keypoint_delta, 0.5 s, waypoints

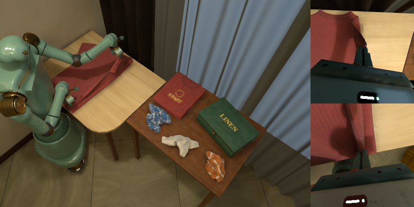R -601 1567 981, -1 100 -1, 75 0 -66, 3. L -244 1423 1332, 21 96 17, 61 1 -80, 4. Base. Camera 1615, 1 84 54, 100 -2 0

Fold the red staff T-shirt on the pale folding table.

R500501499504499499497499505 L524498478500499504506500497 B500500500
